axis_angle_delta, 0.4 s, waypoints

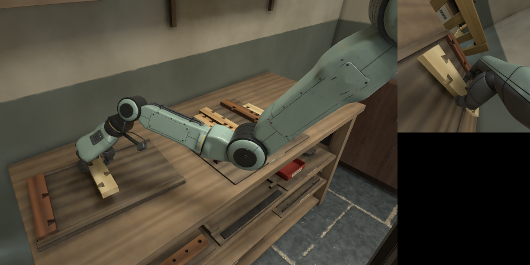R 721 311 87, 44 -8 -89, 23 97 2, 27, tips 19 24 148, 20 87 150, 8 54 76, -14 52 67. Base. Camera 38 557 649, 56 -61 -56, -74 -67 0

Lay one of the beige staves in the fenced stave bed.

position: 1.2 9.0 -0.5; rotation: -0.18 -0.33 -0.93 0.7; gripper: 1.2; thumb: 0.2 2.3 -0.5; index: 0.3 -2.2 -0.5; middle: 0.0 -0.1 0.1; ring: 0.0 0.0 0.0
base: 0.0 0.0 0.0
